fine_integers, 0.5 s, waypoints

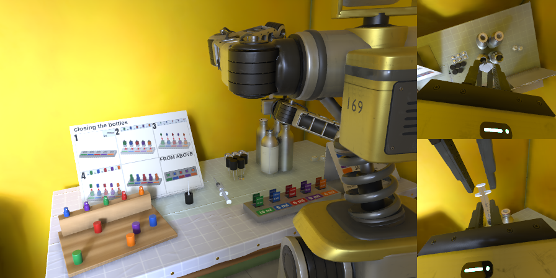R 617 12 1042, 100 -6 -1, -6 -100 0, 15. L 623 12 1091, 34 -7 -94, -22 -97 0, 32. Base. Camera -532 367 1293, 94 -9 -31, -11 -99 -4
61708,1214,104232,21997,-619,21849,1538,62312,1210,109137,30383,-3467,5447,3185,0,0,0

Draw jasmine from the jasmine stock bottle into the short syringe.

61708,1214,100232,21998,-619,21840,0,62312,1210,105137,30337,-3762,5311,2385,-16,1,4
